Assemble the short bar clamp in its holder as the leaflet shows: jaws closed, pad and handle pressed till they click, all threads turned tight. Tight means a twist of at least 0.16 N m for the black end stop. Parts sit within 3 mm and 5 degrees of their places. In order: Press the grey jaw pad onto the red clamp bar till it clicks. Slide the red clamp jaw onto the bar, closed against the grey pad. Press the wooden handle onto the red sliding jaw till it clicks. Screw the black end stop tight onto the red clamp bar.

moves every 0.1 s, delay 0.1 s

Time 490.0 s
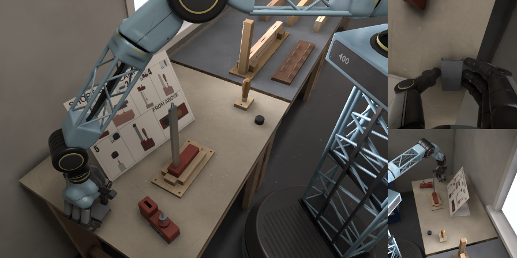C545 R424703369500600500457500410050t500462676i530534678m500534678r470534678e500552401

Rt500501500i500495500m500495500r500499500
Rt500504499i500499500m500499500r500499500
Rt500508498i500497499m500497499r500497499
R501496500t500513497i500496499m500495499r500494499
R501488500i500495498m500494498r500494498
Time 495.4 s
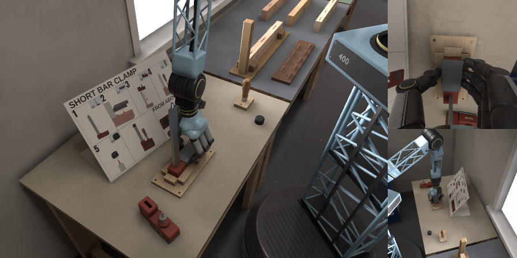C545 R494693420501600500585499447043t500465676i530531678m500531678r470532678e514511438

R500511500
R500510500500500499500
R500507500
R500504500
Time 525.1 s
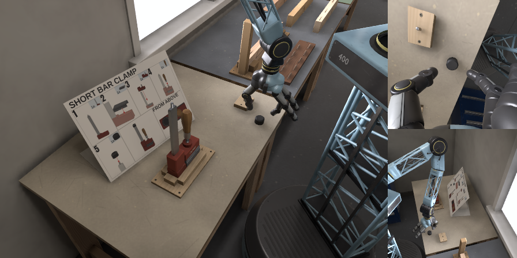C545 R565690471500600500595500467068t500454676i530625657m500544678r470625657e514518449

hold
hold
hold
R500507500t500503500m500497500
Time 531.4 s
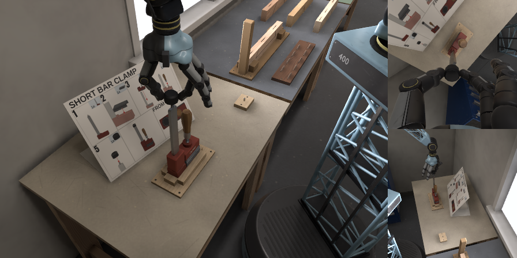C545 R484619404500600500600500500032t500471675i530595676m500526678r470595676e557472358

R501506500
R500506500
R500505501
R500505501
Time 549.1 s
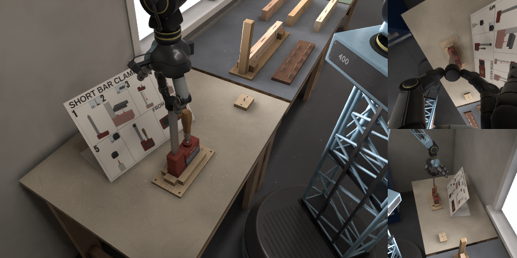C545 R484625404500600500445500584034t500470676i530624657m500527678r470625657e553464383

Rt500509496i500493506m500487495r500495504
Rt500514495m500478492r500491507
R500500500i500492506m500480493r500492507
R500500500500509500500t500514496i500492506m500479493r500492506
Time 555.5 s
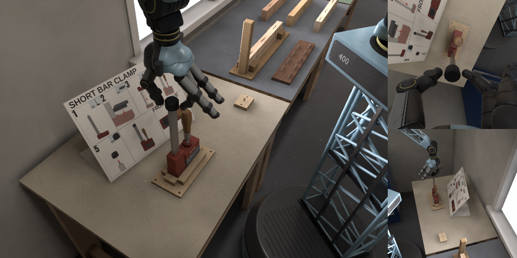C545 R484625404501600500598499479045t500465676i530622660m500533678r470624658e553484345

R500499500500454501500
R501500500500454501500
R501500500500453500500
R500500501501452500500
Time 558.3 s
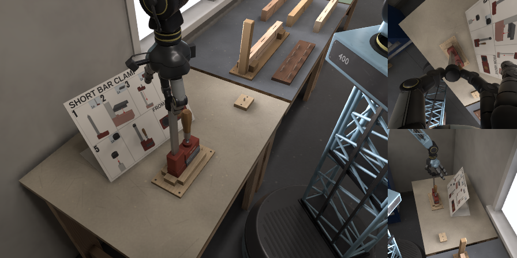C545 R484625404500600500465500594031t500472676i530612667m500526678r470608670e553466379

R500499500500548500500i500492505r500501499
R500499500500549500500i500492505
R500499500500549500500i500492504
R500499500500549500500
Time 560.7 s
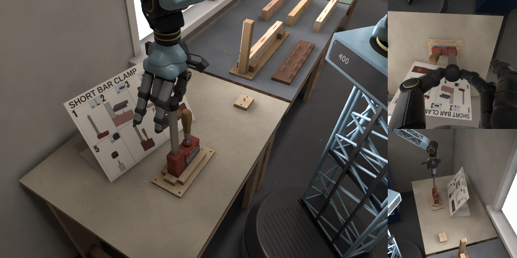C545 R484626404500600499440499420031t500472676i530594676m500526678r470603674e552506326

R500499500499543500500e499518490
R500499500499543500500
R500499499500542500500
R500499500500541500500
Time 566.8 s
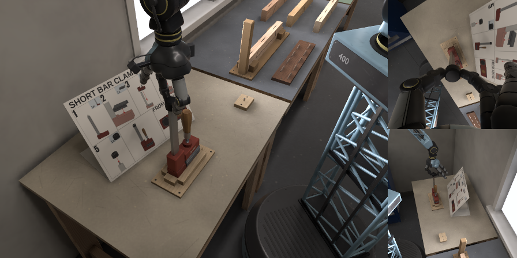C545 R484626404499600500450500587030t500473675i530616664m500526677r470617664e553466379

R500499500500539500500i500492505r500492505
R500499501500546500500i500492505r500492505
R500499500500549500500i500492505m500455477r500493504
R500499500500549500500i500492504r500493504
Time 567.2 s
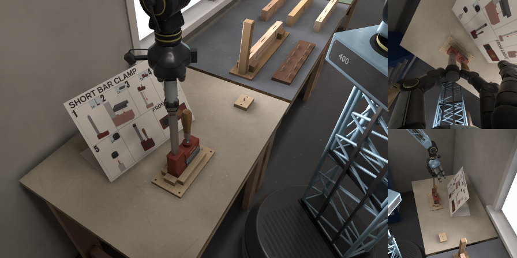C545 R484626404499600500501500600030t500472675i530606670m500526677r470606671e553468371

R500499501500549500500i500491504
R500499501500549500500
R500499500500549500500i500496502r500497501
R500499500500548500500
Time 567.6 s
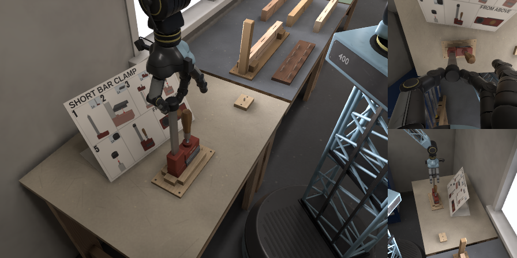C545 R484626404500600501568500573030t500472675i530596675m500526677r470600674e553474359

R500499501500548500500r500497501
R500499501499547500500r500496501
R501499500499547500500
R501499501500547500500
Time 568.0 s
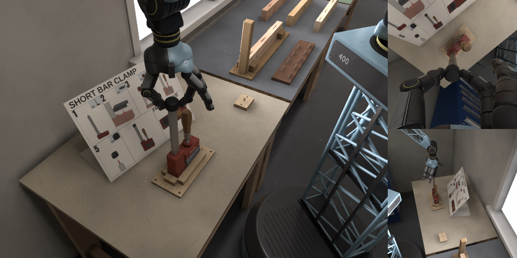C545 R484626404500600501599500510030t500473675i530595676m500526677r470596676e553481349

R500499500500546500500
R500499500500545500500
R500499501500545500500
R500499500500545500500
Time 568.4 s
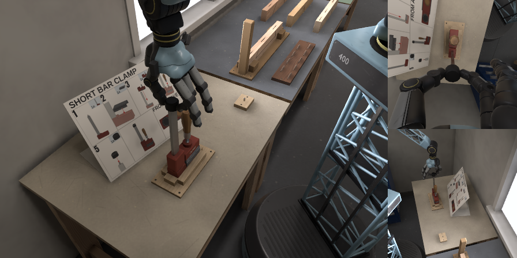C545 R484626404501600500583499444030t500473675i530595676m500526677r470594676e552489340

R501499500500545500500
R500499501500544500500
R500499500500544500500
R500499500500544500500e500520484
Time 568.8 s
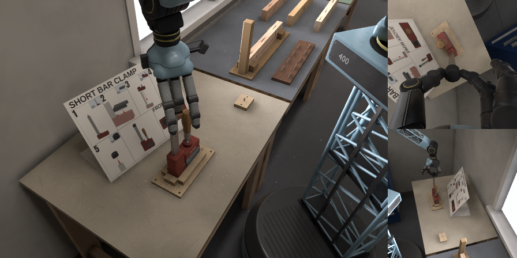C545 R484626404501600500530500405030t500473675i530595676m500526677r470594676e552497333

R500499500500543500500
R500499500500542500500
R500499500500540500500
R500499500500536500500
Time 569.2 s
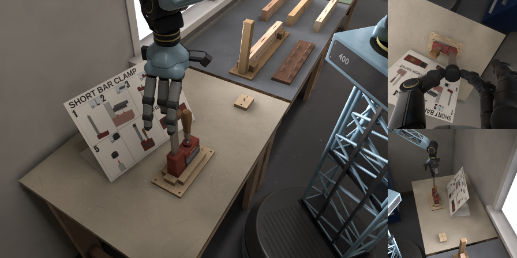C545 R484626404500600500467500406030t500472675i530595676m500526677r470594676e552505327

R500499500500528500500
R500498500500522500500
R500498500500519500500
R500499500500518500500
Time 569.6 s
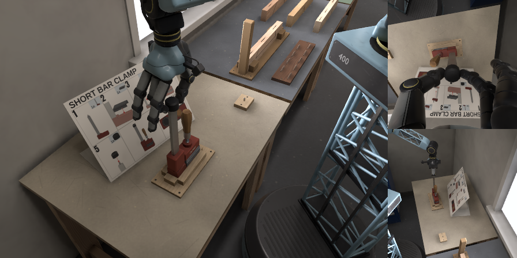C545 R484626404500600500429500429030t500472675i530595676m500526677r470594676e552509324

R500499500500518500500
R500498500500518500500e500508495
R500498500499518500500
R500499500499519500500
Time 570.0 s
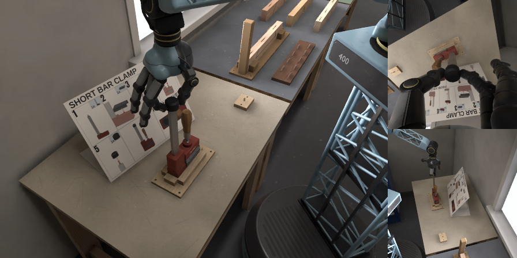C545 R484626404500600500413500451030t500473675i530595676m500526677r470594676e552513322

R500499500500519500500
R500498500500518500500
R500498500500518500500
R500499500500519500500
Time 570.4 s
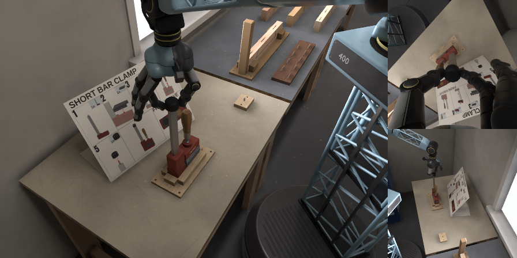C545 R484626404500600499403500477030t500472675i530595676m500526677r470594676e552515320

R500498500500519500500
R500498500500519500500e500509496
R499499500500519500500
R500498500500518500500
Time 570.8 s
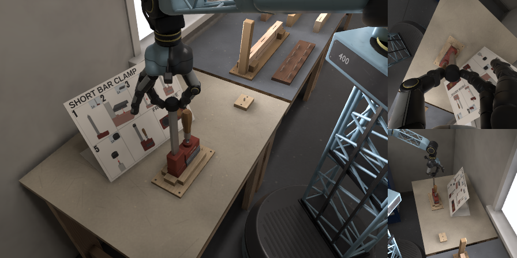C545 R484626404500600499400500504030t500473675i530595676m500526677r470594676e552518319

R500498500500513500500
R500500500500500500500
hold
hold
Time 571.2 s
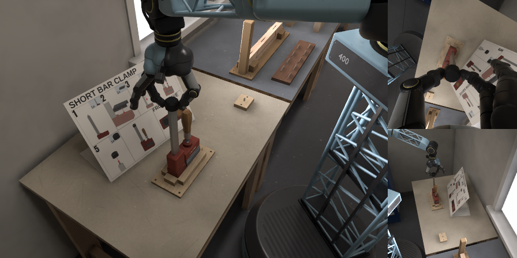C545 R484626404499600500402500518030t500473675i530595676m500525677r470594676e552520318

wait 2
Rt500528488m500457478
R500499500500500500500t500514495m500478492
R500498500500499500500t500499500m500499500
R500494500m500501500
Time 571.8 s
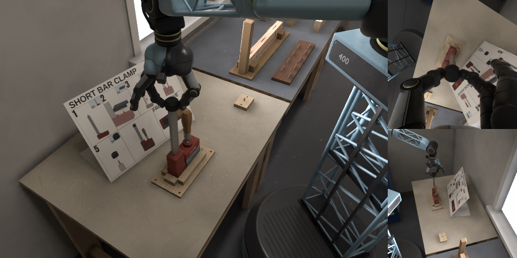C545 R484626404499600500401500516031t500472675i530595676m500526678r470594676e552519318

R500488501
R501478501t500500499
R503470500500499500500t500499500i500502499m500501500r500502499
R513465500500494500500t500495500i500509496m500505500r500509496
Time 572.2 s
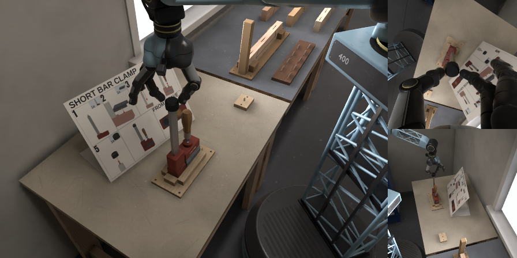C545 R484619404499600500401499516034t500471675i530595676m500527678r470594676e553516319

R525465501500488500500t500491500i500519490m500509500r500519490
R537473502500482499500t500488500i500520488m500511500r500517490
R543483502500479499500t500487500i500516489m500512500r500516489
R539490501500481499500t500487500i500512491m500512500r500512491
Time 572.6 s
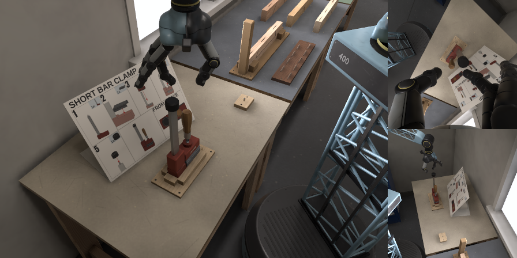C545 R496606405499600499400499495052t500461675i530613666m500537678r470611667e563505318

R532494501501485499500t500487500i500508493m500512500e521486497
R522497501501489499500t500487500i500505496m500512500r500506496e514493497
R513498500500494499500t500488500m500512500r500504497
R506499500500497499500t500488500i500504496m500512500r500503498
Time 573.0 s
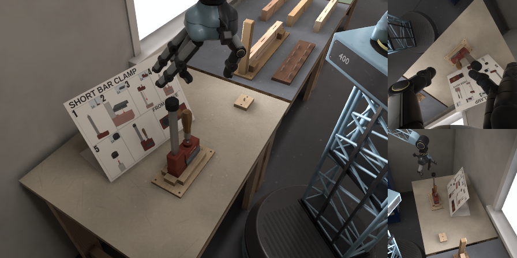C545 R508604405499600499403499475081t500447676i530622660m500551678r470623659e573497318

Rt500488500i500502498m500512500
Rt500487500i500502498m500512500
Rt500487500i500503497m500512500
Rt500487500m500511500
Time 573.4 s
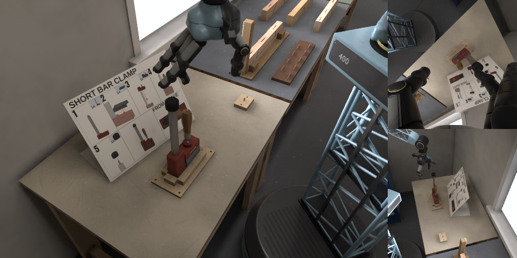C545 R509603405500600499404499474109t500433676i530622659m500566678r470625657e574496318

Rt500488500m500511500
Rt500488500m500511500
Rt500489500m500511500
Rt500488500m500511500
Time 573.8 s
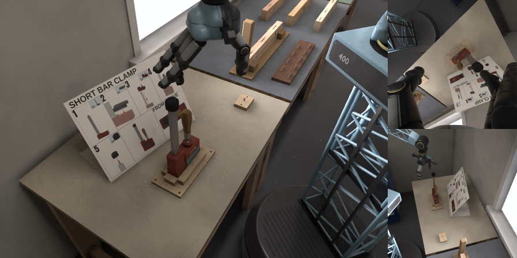C545 R509603405500600499403500474138t500419676i530622659m500580678r470625657e574496318

Rt500493501m500509500
hold
Rt500497500
hold
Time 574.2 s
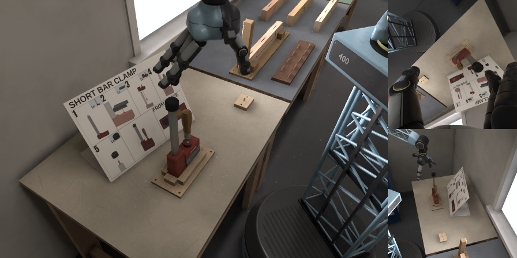C545 R509603405500600499403500474153t500410677i530622659m500591678r470625657e574496318

hold
hold
hold
hold
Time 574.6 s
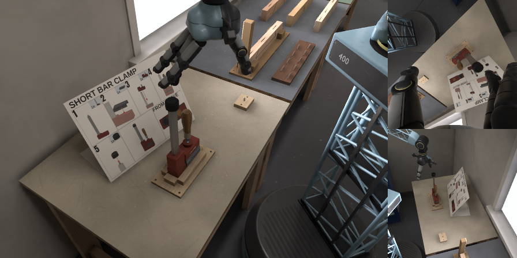C545 R509603405500600499403500474153t500408676i530622659m500591678r470625657e574496318

hold
hold
hold
hold
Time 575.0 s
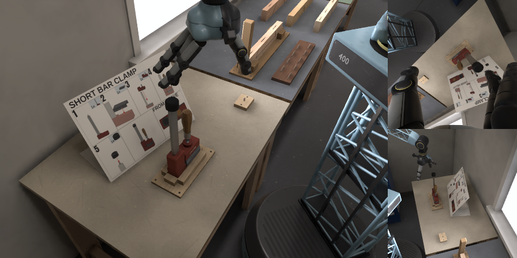C545 R509603405500600499403500474153t500407676i530622659m500591678r470625657e574496318

done
